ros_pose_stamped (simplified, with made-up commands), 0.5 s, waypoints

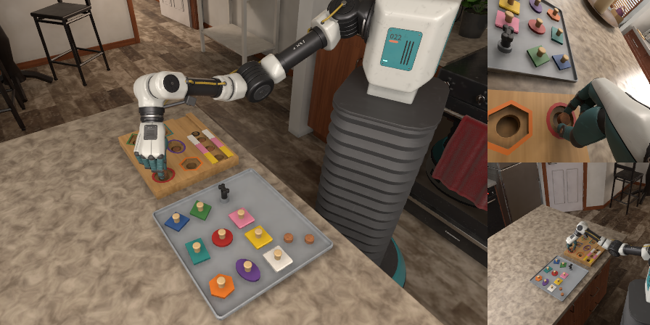R 598 -453 44, 0 0 -100, 84 54 0, 9, tips 15 29 124, 15 61 125, 7 45 63, -10 43 56, -22 42 51. Base. Camera 1086 105 662, -66 -40 -64, -51 86 -1
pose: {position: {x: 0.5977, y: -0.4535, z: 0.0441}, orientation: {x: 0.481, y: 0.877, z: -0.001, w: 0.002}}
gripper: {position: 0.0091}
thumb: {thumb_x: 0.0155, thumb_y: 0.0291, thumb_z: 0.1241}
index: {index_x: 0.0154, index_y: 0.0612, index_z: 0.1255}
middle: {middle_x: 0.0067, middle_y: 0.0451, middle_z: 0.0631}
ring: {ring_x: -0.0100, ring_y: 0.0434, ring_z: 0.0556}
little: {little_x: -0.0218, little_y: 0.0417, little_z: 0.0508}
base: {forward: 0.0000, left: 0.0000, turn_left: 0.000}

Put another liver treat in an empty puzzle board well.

pose: {position: {x: 0.5987, y: -0.4438, z: 0.0593}, orientation: {x: 0.477, y: 0.879, z: -0.001, w: 0.002}}
gripper: {position: 0.0188}
thumb: {thumb_x: 0.0154, thumb_y: 0.0227, thumb_z: 0.1242}
index: {index_x: 0.0154, index_y: 0.0701, index_z: 0.1255}
middle: {middle_x: 0.0067, middle_y: 0.0433, middle_z: 0.0694}
ring: {ring_x: -0.0100, ring_y: 0.0411, ring_z: 0.0615}
little: {little_x: -0.0213, little_y: 0.0399, little_z: 0.0557}
